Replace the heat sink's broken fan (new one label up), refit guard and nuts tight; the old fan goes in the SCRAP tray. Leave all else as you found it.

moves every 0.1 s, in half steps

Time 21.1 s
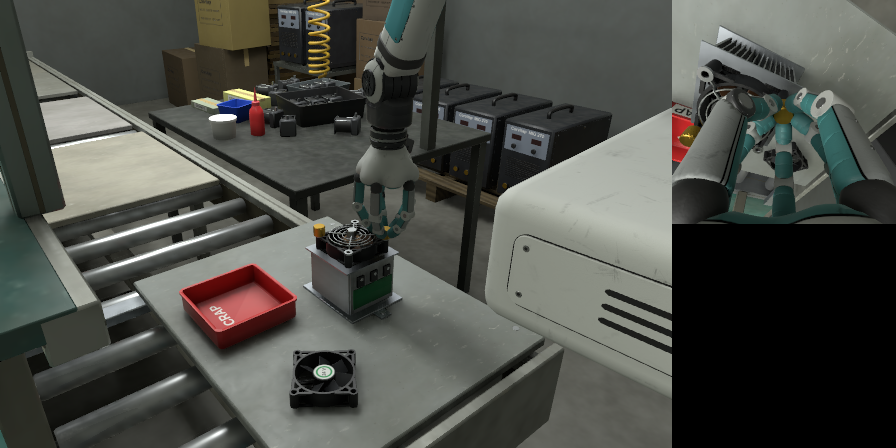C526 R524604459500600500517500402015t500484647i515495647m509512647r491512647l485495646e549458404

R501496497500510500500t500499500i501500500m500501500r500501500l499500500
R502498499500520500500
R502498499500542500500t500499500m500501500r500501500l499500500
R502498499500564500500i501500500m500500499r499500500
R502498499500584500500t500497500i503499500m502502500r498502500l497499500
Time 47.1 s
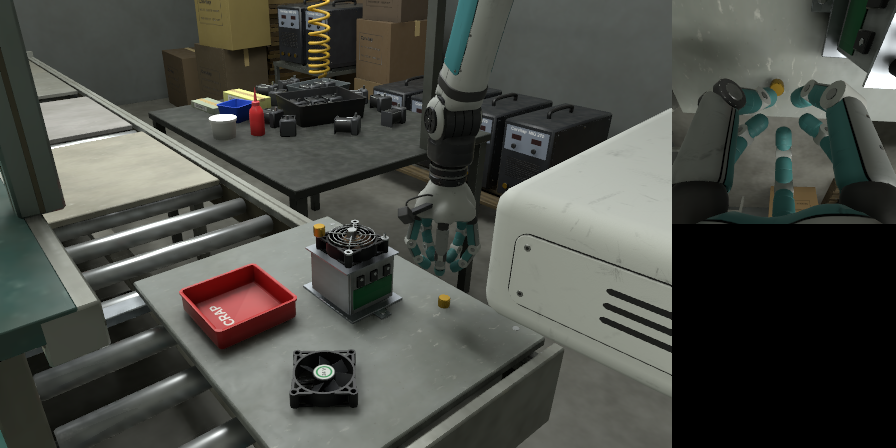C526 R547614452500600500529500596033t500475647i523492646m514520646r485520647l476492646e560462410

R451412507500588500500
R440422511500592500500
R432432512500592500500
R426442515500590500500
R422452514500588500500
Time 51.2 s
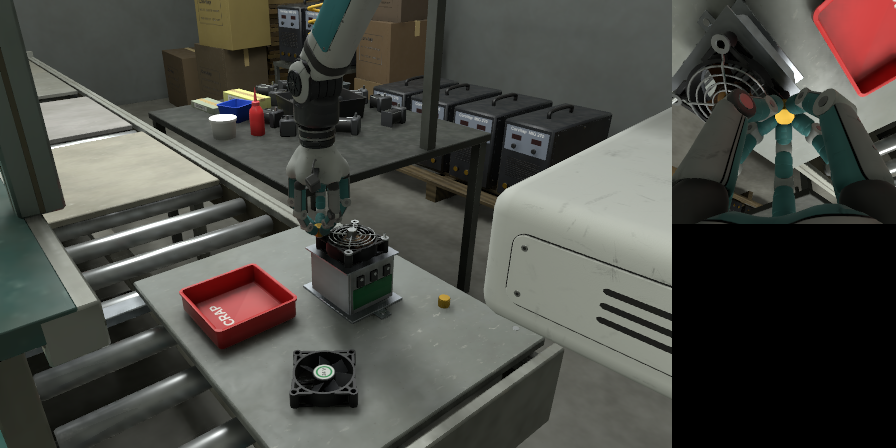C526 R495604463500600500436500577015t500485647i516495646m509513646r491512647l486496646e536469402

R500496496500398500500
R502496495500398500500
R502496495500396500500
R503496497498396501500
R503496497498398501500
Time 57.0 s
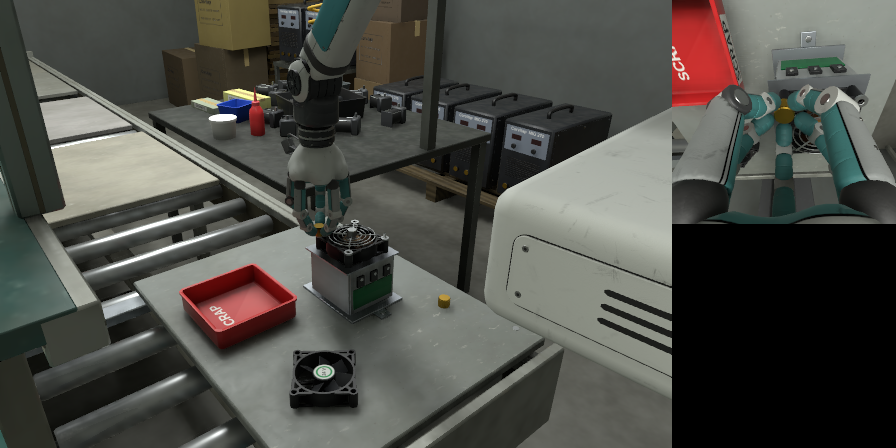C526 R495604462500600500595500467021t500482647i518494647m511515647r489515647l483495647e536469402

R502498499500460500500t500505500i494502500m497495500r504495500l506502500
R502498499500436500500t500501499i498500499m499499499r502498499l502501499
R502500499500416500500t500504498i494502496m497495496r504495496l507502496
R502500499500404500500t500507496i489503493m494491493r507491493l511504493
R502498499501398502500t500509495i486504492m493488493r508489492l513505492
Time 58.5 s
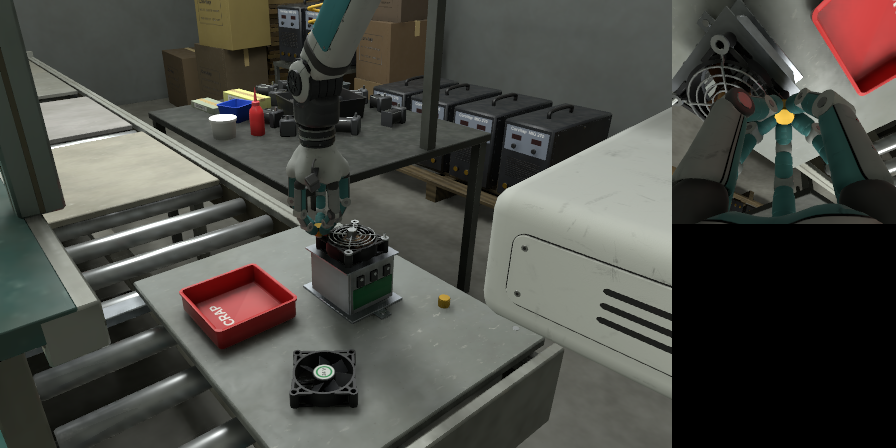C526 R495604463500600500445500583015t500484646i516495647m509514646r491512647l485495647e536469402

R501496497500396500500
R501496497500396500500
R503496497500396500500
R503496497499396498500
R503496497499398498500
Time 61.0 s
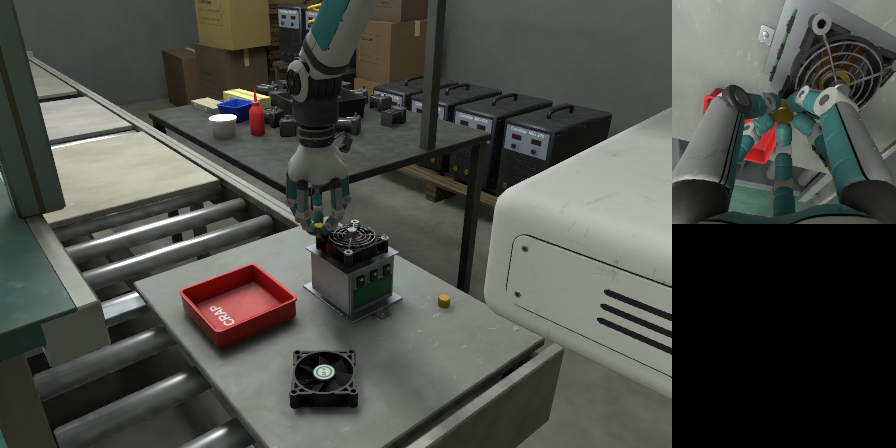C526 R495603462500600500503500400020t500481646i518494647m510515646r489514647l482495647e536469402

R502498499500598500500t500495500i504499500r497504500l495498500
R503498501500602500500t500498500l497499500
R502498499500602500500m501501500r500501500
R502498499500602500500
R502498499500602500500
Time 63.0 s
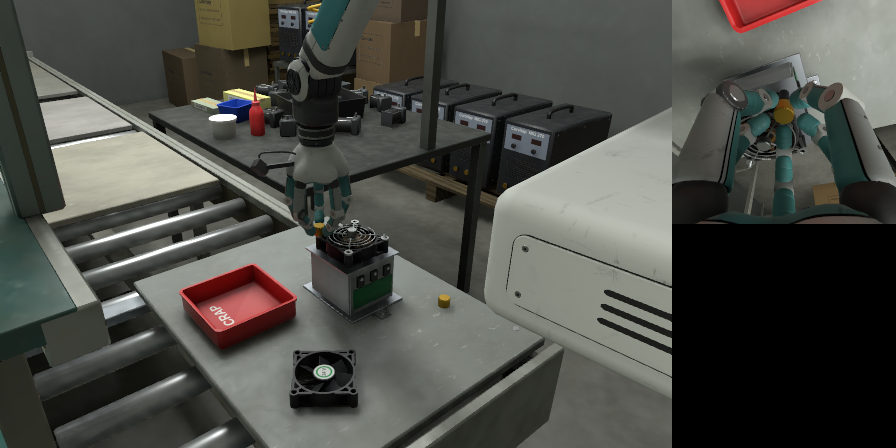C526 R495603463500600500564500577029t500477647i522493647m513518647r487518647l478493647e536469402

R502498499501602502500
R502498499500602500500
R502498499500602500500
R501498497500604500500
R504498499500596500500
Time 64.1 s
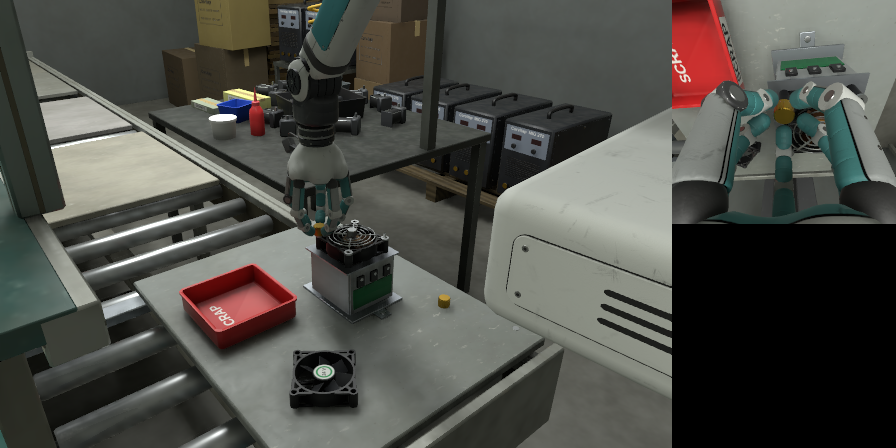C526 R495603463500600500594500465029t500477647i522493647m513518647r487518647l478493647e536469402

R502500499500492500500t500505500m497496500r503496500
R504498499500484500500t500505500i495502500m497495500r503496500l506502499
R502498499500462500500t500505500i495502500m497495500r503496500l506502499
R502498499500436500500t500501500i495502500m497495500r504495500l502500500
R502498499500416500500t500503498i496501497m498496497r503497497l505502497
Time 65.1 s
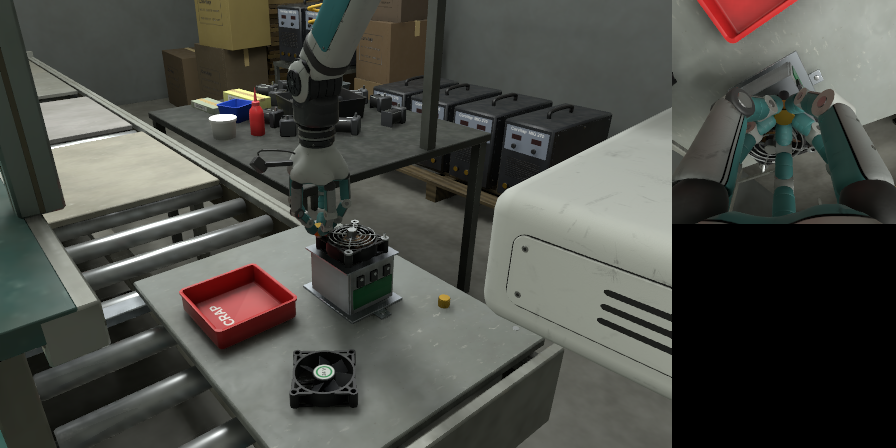C526 R495604463500600500563500578015t500484646i515495646m509513646r491513646l485495647e536469402

R502496499500396500500
R502496499500396500500
R502496499500398500500
R502496499500398500500
R502496499500396500500
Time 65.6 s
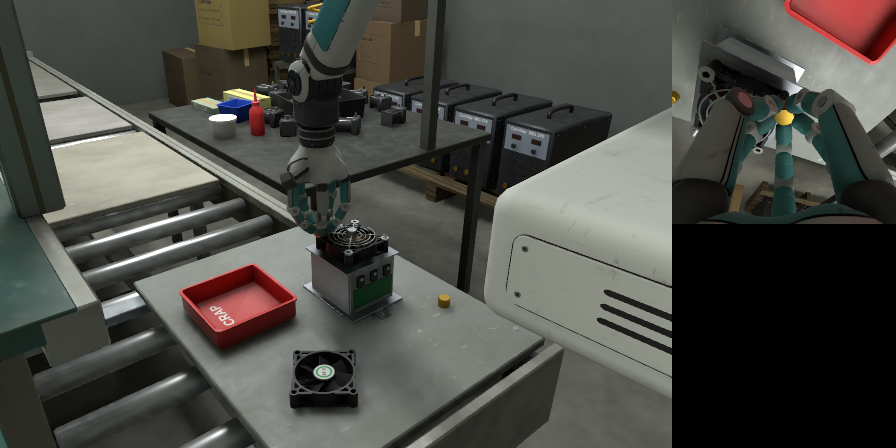C526 R495604463500600500481500598016t500484646i515495646m509513646r491513646l485495647e536469402

R502496499500396500500
R502496499500396500500
R502496499500396500500
R502496499500398500500
R502496499500398500500
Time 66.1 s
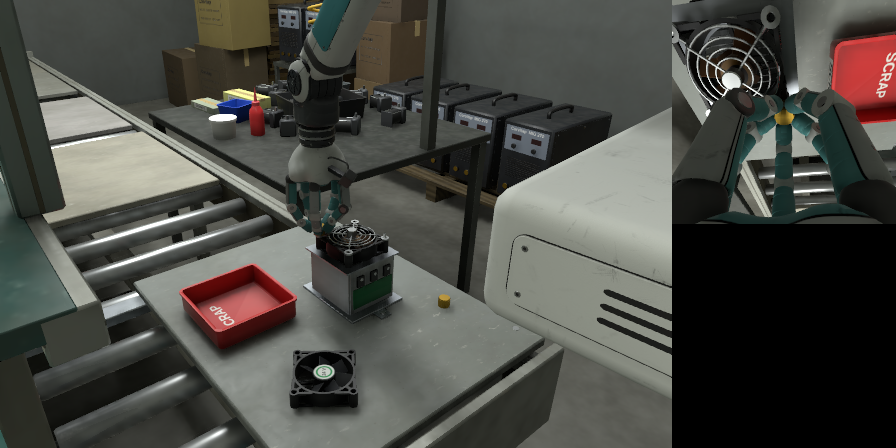C526 R495604463500600500405500530016t500484646i515495646m509513646r491513646l485495647e536469402

R502496499500396500500
R502496499500396500500
R502496499500396500500
R502496499500396500500
R502496499500398500500
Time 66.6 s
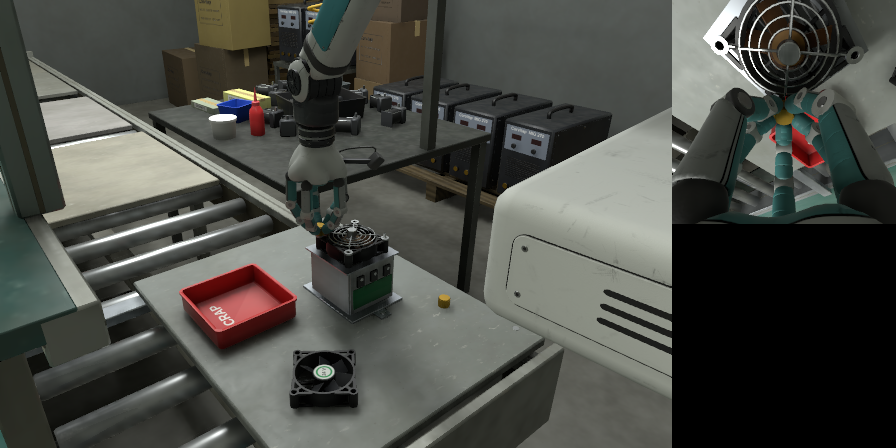C526 R495604463500600500422500437016t500484646i515495646m509513646r491513646l485495647e536469402

R502496499500398500500t500508496i489504494m494488493r507489493l512507493
R502496499500396500500
R502496499500396500500
R502492499500396500500
R502490499500404500500
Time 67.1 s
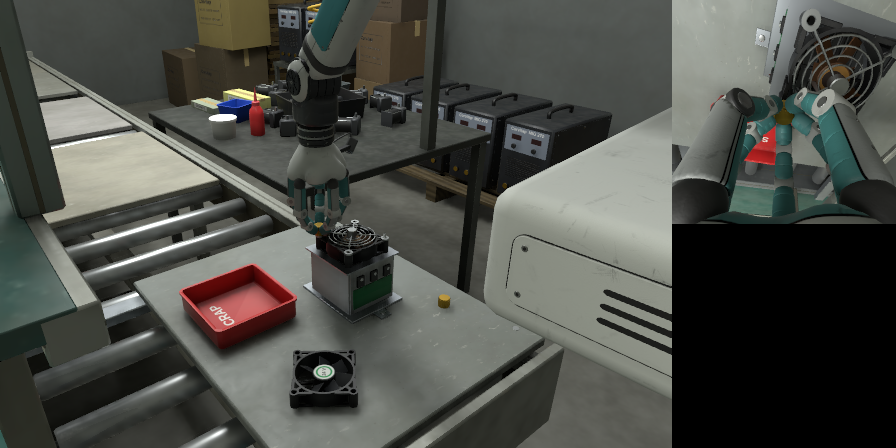C526 R495603463501600500508500400016t500484646i515495646m509513646r490513646l485495647e536469402

R502490499501440502500
hold
R502492499500498500500
hold
hold
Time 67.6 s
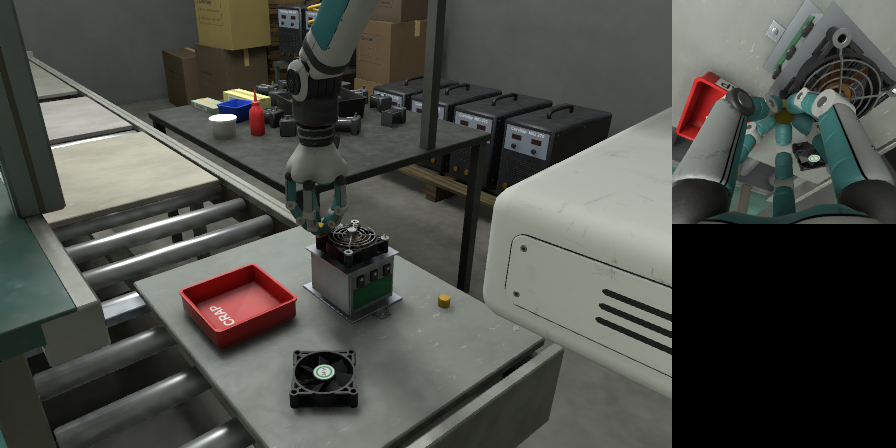C526 R495603463500600500534500406016t500484646i515495646m509513647r490513646l485495647e536469402

R502494499500502500500t500506497i492503495m495491495r505492495l509504495
R502496499500504500500t500502499i497501498m498497498r502497498l503502498
R504496499500510500500t500499500i501500500m500501500r500501500l499500500
R504496499500520500500
R502498499500542500500t500499500i501500500m501500500r499500500l499500500
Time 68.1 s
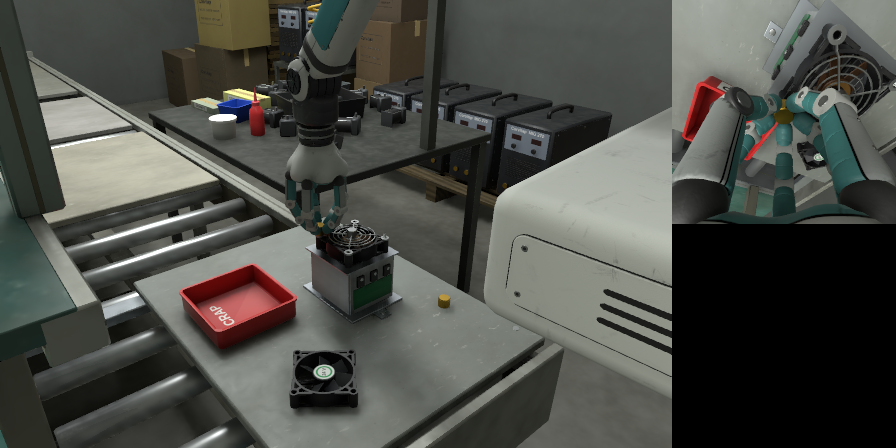C526 R495603463500600500526500403019t500483647i517495647m510514647r490515647l483495647e536469402

R501498497500564500500m501501500r499500500
R501498497500584500500t500497499i503499499m502502499r498502499l498499499
R502498499500596500500t500495499i504498499m503504499r497503499l495498499
R504500499500602500500t500496500i504499500m502503500r498503500l496498500
R504500499500602500500
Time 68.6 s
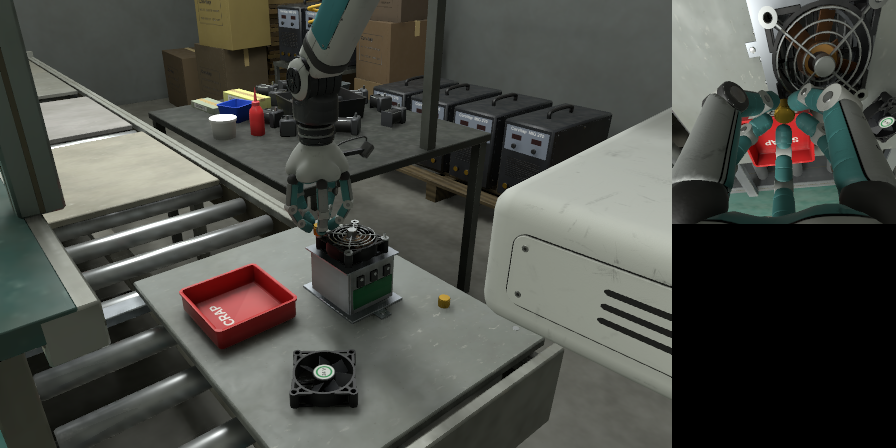C526 R495603463500600500458500409025t500479646i519494646m512517646r488516646l480494646e536469402

R501498497500602500500
R501498497500602500500
R502498499500604500500
R502498499500604500500
R502498499500602500500
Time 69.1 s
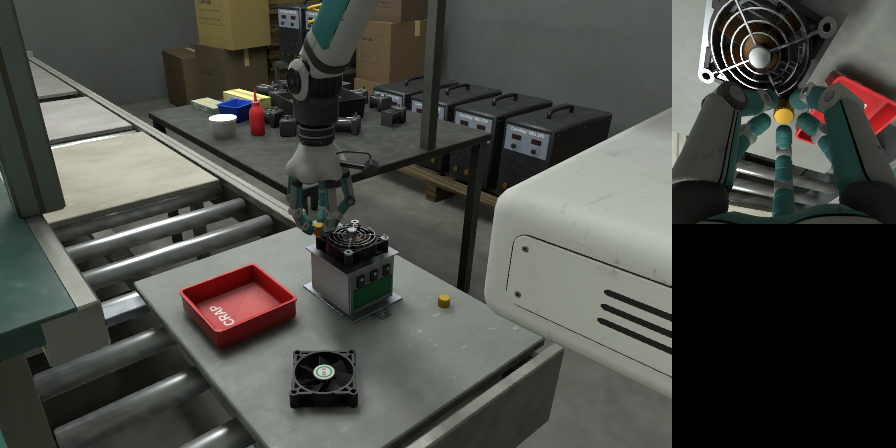C526 R495603463500600500400500493028t500478647i521493646m513518647r487518647l479493647e536469402

R502498499500602500500
R502498499500602500500
R502498499500602500500
R502498499500604500500
R502498499500604500500
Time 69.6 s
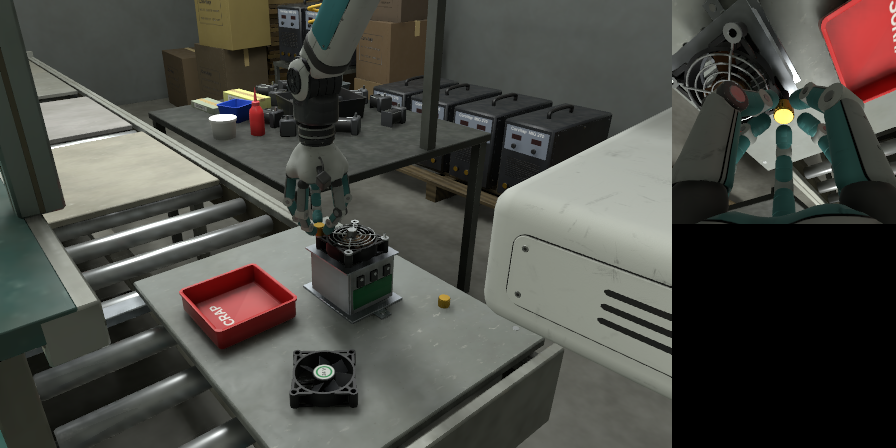C526 R495603463500600500438500579028t500478647i521493646m513518647r487518647l479493647e536469402

R502498499500602500500
R502498499500602500500
R504498499500602500500
R504498499500602500500
R502498499500604500500
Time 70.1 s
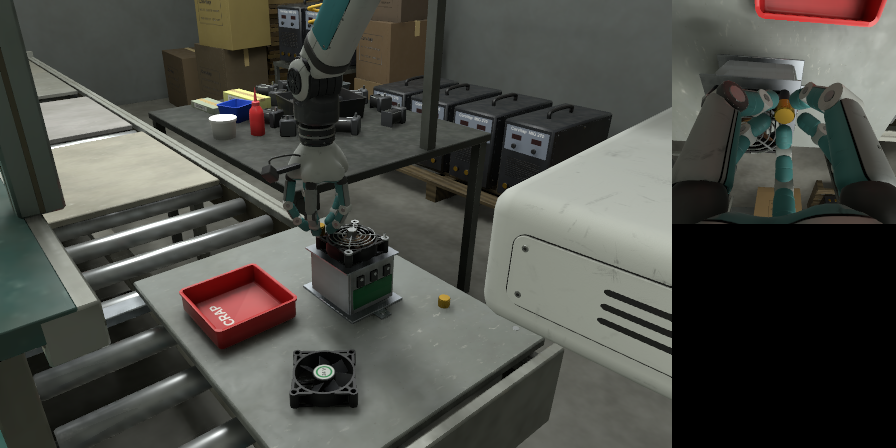C526 R495603463500600500530500595028t500478647i521493646m513518647r487518647l479493647e536469402

R502498499502604499500
R501498497502602499500
R501498497501602502500
R502498499501602502500
R503498501500602500500
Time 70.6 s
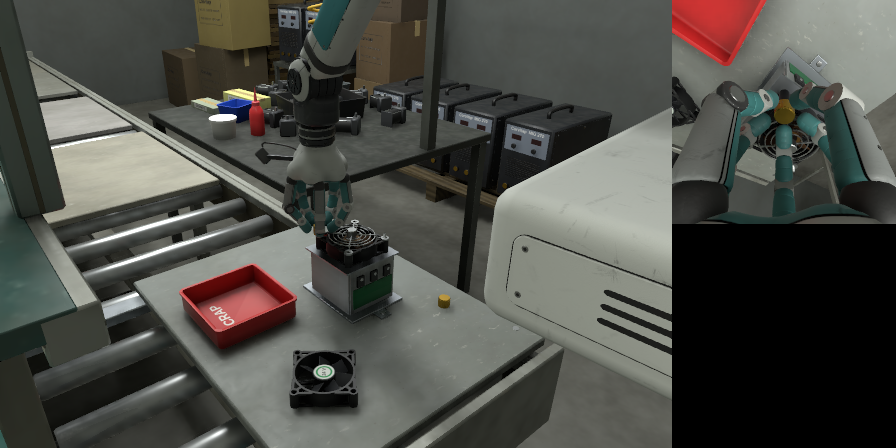C526 R495603463500600500596500529028t500478647i521493646m513518647r487518647l479493647e536469402

R502498499500604500500
R501498497500596500500
R502498499500560500500
hold
R502498499
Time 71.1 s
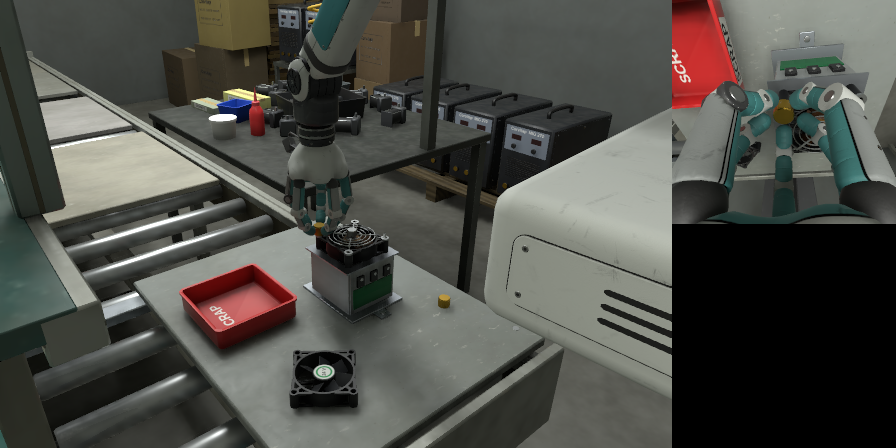C526 R495603463500600500593500464028t500478647i521493646m513518647r487518647l479493647e536469402

hold
Rt500502500i499500500m499498500r501498500l502501500
Rt500505500i496501500m497496500r503496500l505502500
R502500499500496500500r503496500
R502500499500492500500t500505500i496501500m496496500r503496500l506502500
R502500499500484500500t500505500i496501500m496495500r503495500l506502500
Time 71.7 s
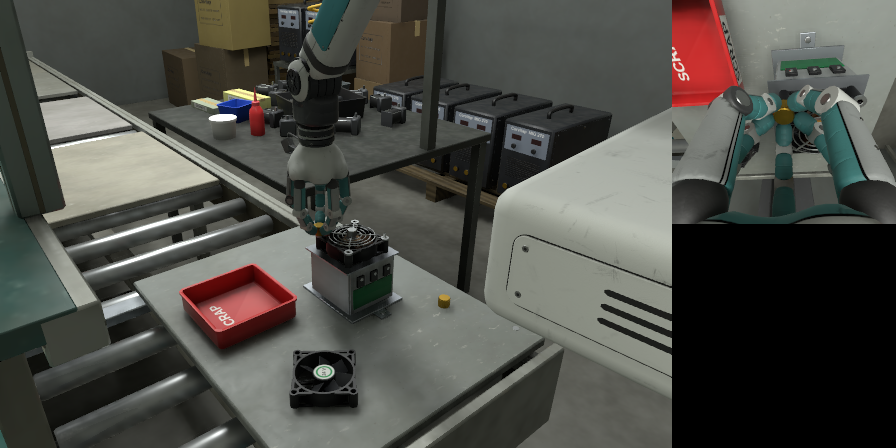C526 R495603463500600500594500467020t500482647i518494646m511515647r489515647l483495647e536469402

R502498499500462500500t500500499i496501500r501499499l504501499
R502498499500436500500t500499500i495501500m500499499l501500499
R502500499500416500500t500504498i496501498m497494496r504495497l506503496
R502500499500404500500t500508497i492503495m494491494r507491495l511504494
R502498499500398500500t500511495i488504492m491487492r510487493l516506492
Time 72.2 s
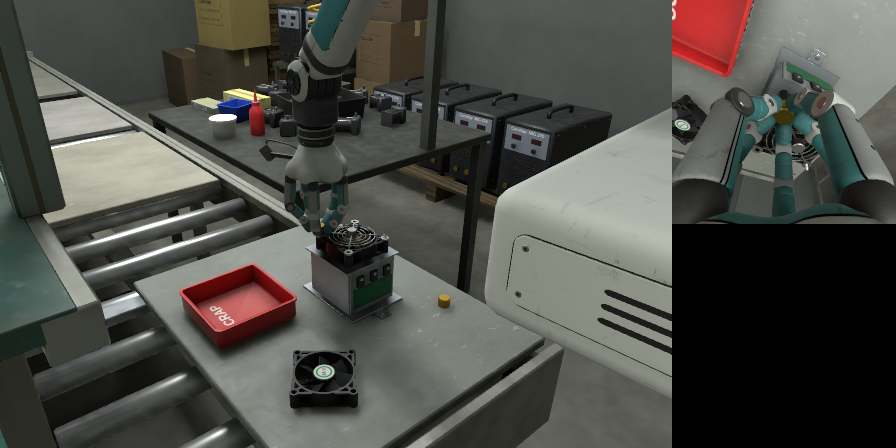C526 R495603463501600500596499529016t500484647i516495647m509513647r490513647l485494647e536469402

R502498499500396500500r509488492
R502498499498396501500l514506492
R502498499498396501500
R502498499501396502500m493487492
R502498499501398502500
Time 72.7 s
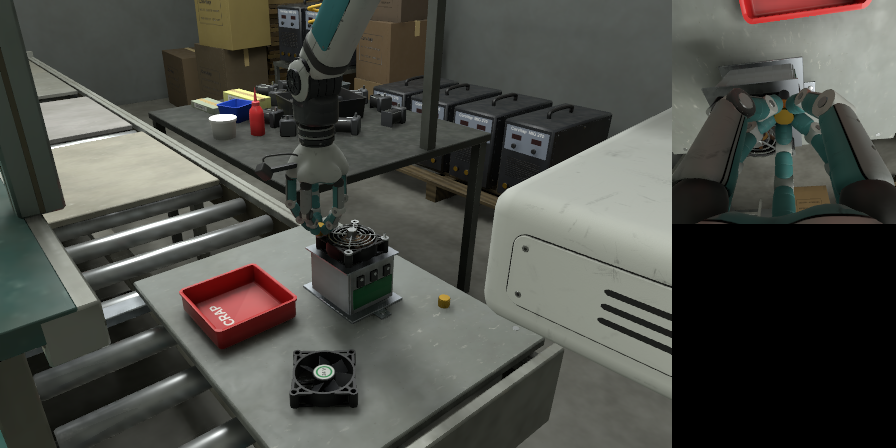C526 R495603463500600500538500593015t500484647i515496646m508513647r491512647l486494647e536469402

R502498499500398500500
R502498499500396500500
R501498497500396500500
R501496497500396500500i489503494l513507492
R502498499500396500500
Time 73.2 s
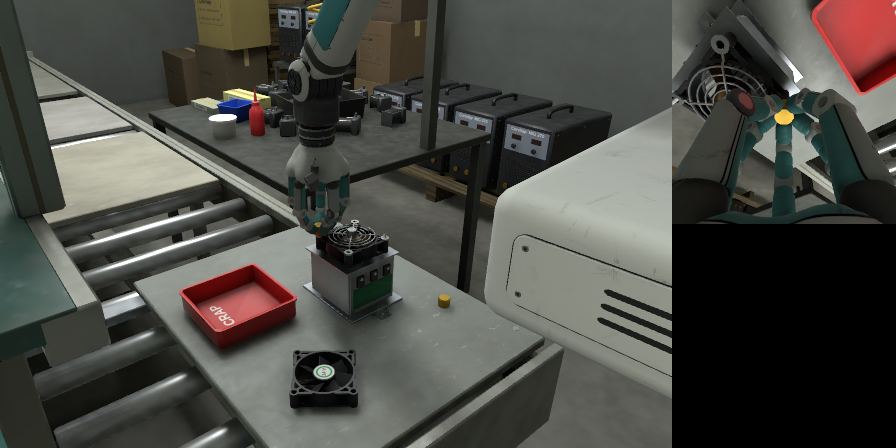C526 R495603463500600500445500583015t500484647i516495646m509513647r491512647l486494647e536469402

R502498499500398500500
R501496497500398500500
R501498497500396500500
R501498497500396500500
R502496499500396500500
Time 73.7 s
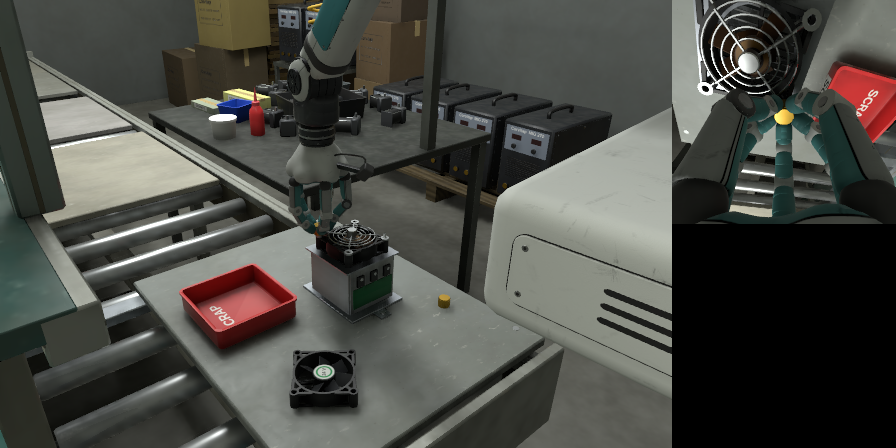C526 R495603463500600500400500491015t500484647i516495646m509513647r491512647l486494647e536469402

R502496499500396500500
R502498499500398500500
R502498499500398500500
R504496499500396500500
R504496499500396500500
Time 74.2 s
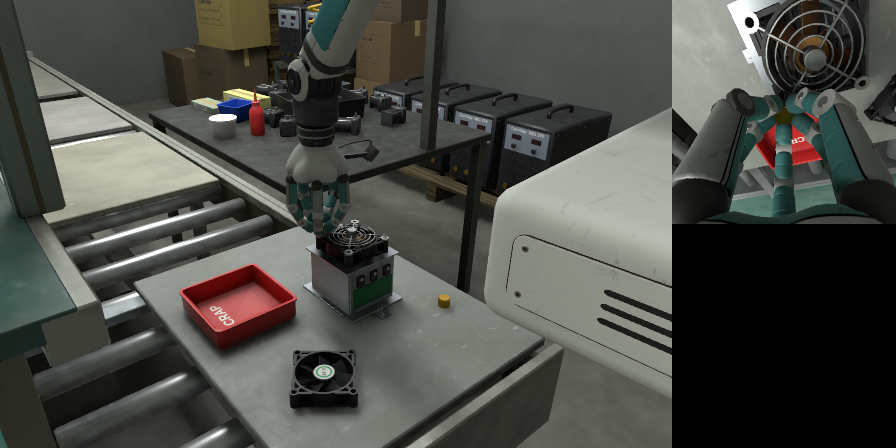C526 R495603463500600500452500413015t500484647i516495646m509513647r491513647l486494647e536469402

R502496499500396500500
R502494499500396500500
R502492499500404500500i489502495r508488492l513508492
R502492499500440500500
hold
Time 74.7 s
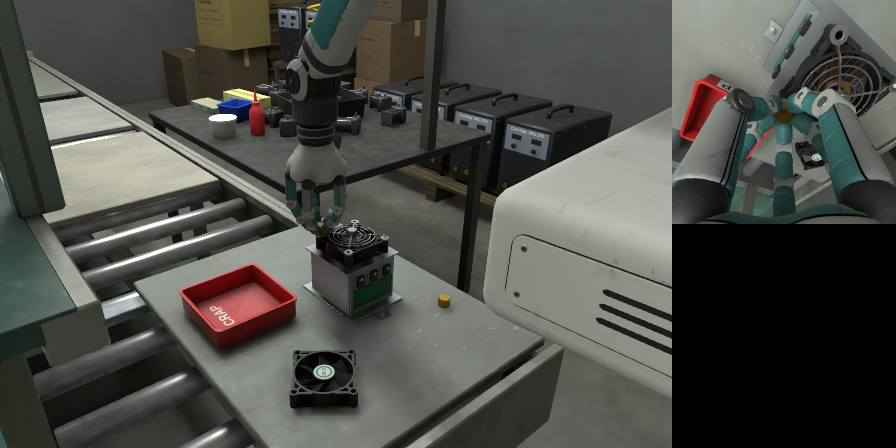C526 R495603463501600500533499406015t500484647i516495647m509513647r491513647l486495647e536469402

hold
R502492499501500502500
hold
hold
R502496499500502500500t501508496i492503495m494491494r506491494l511505494
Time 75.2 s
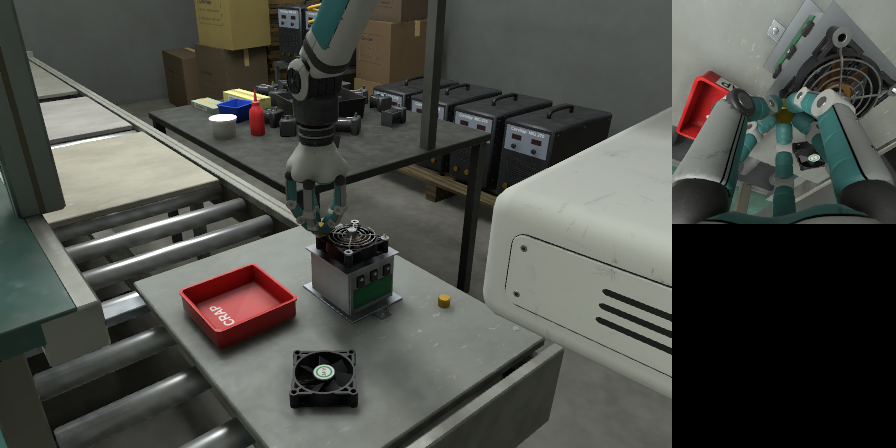C526 R495603463500600500534500406015t500484647i516494647m509513647r491513647l485495647e536469402

R502498499500506500500t500503499i497501499m498497498r502497498l504502498
R502496499500510500500t500499500i501500500m500501500r499500500l499500500
R504498499500518500500
R504498499500542500500t500499500i501499500m500500499r500500499l499500500
R502498499500566500500t500499499m500500499r500500499
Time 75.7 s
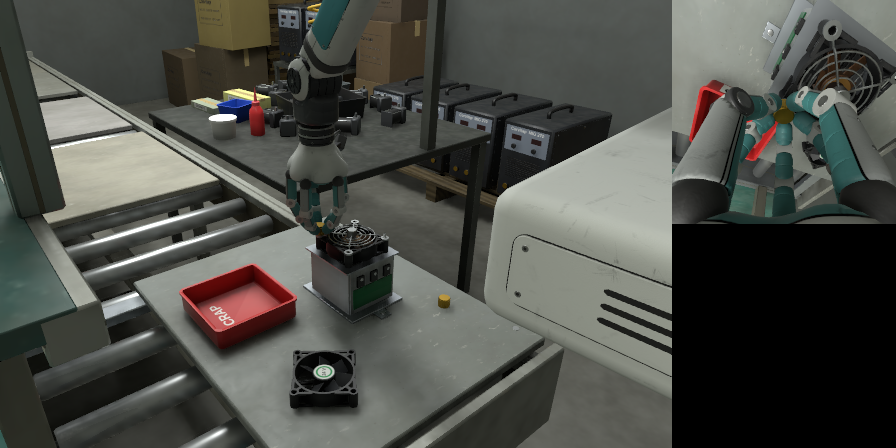C526 R495603463500600500516500401019t500482647i517494647m510514648r490514647l483495648e536469402

R502498499500584500500t500497499i503499499m502502499r498502499l498499499
R502498499500596500500t500494500i505499500m504506500r496505500l493497499
R502498499500602500500t500496500i504499500m503505500l494498499
R501500497500602500500m502503500r498503500l496499499
R501500497500602500500l499500500
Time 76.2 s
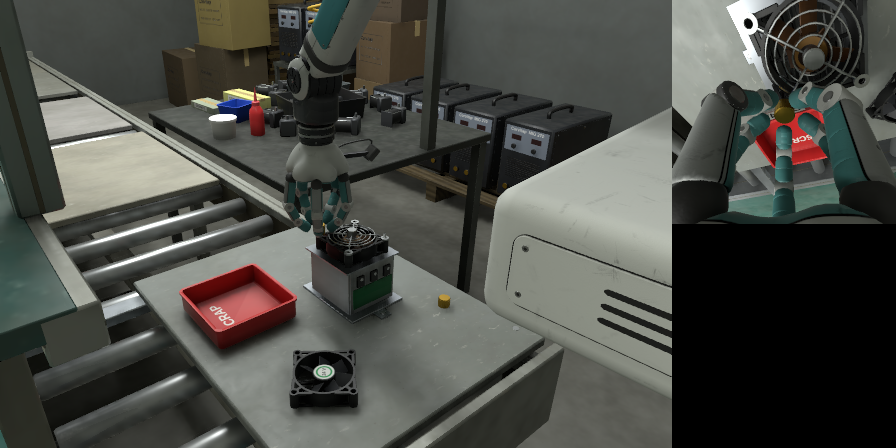C526 R495603463500600500441500419029t500477647i521493647m514519647r487518647l478493647e536469402

R504498499500602500500m499500500
R502498499500602500500l501500500
R502498499500604500500r500499500
R502498499500604500500
R502498499500602500500
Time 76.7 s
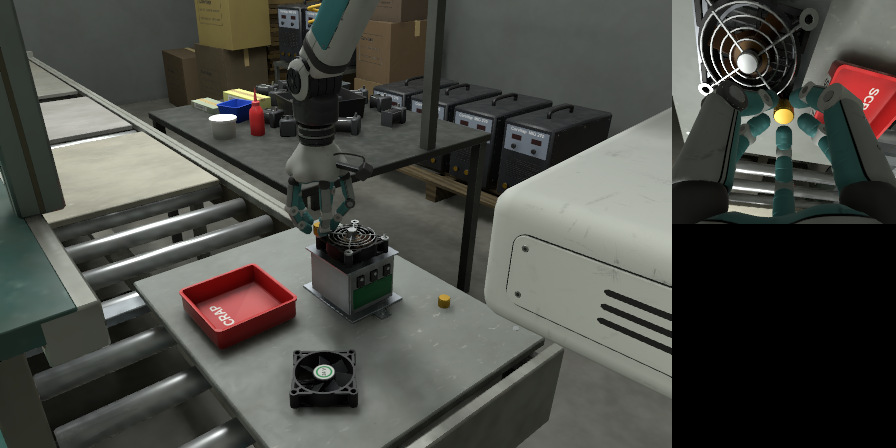C526 R495603463500600500401500513029t500478647i522493647m513519647r487518646l478493647e536469402

R502498499500602500500
R502498499500602500500
R502498499500602500500
R502498499500604500500
R504498499501604502500
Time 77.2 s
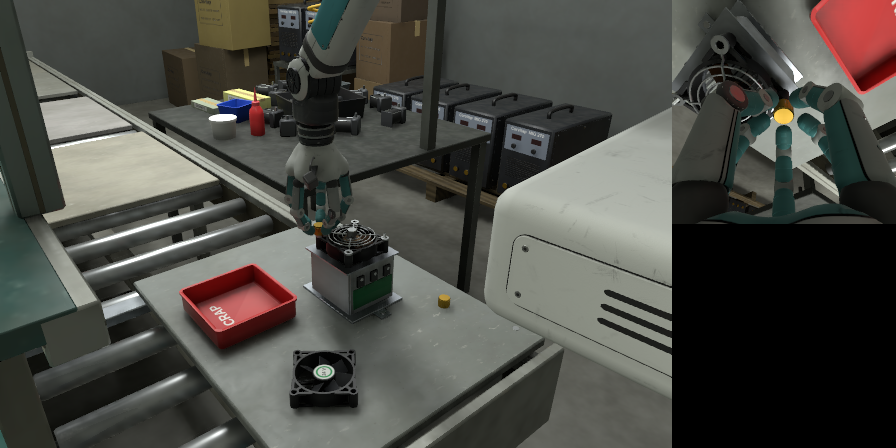C526 R495603463500600500455500589029t500478647i522493647m513519647r487518646l479493647e536469402

R503498497501602502500
R502498499500602500500
R500498500500602500500
R502498499500604500500
R502498499500604500500
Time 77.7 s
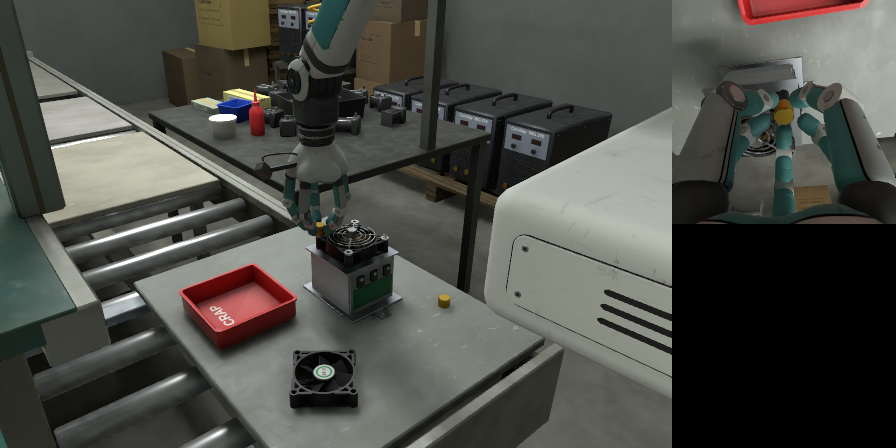C526 R495603463500600500548500588029t500478647i522493647m513519647r487518646l479493647e536469402

R502498499500602500500
R501498497500602500500
R502498499500602500500
R502498499500602500500
R504498499500604500500
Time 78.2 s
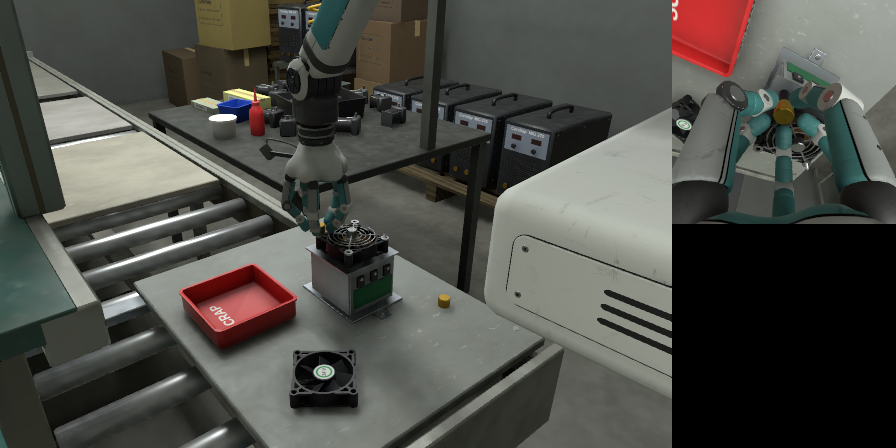C526 R495603463500600500599500510029t500478647i522493647m513519647r487518646l479493647e536469402

R504498499502596499500
R502498499502560499500
hold
hold
hold
Rt500503500i496502500m498496500r502498500l503501500
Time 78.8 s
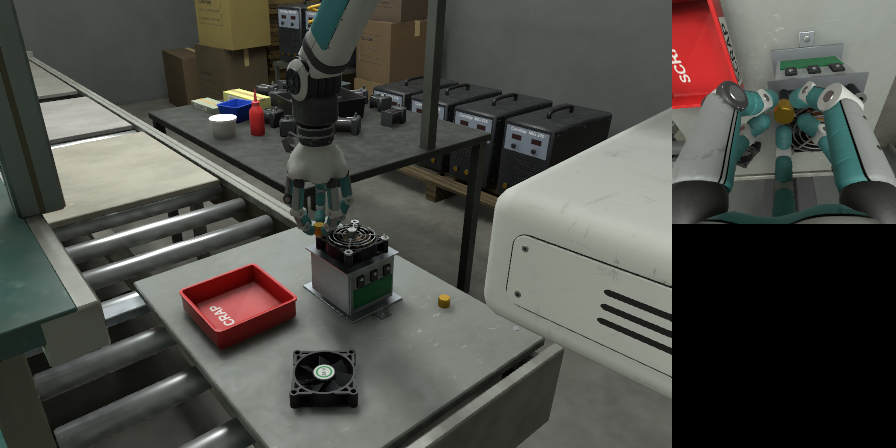C526 R495603463501600500594499465029t500478647i522493647m513519647r487518646l479493647e536469402

R502500499501496502500t500505500i494502500m497495500r503496500l505502500
R502500499501492502500
R502498499500484500500t500505500i494502499m497495499r503496500l505502500
R502498499500462500500t500505500i494502499m497495500r503496500l505502500
R501498497500436500500t500501500i498501499m498497500r501500500l505502500
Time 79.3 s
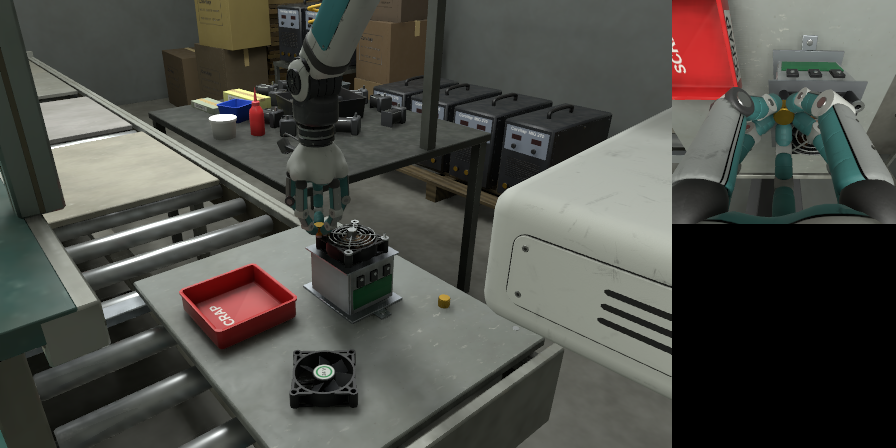C526 R495603463500600500597500475019t500483647i516495647m510514647r489514647l483495647e536469402

R503498497500416500500t500502498i495501497m497496497r503496497l504501497
R502500499500404500500t500506496i490502494m495492493r506493494l508503494
R502500499500398500500t500509495i485504492m492488492r508489493l512505492
R502498499500396500500m493489493r508491494
R502496499500396500500i487503493r507491494l511505494
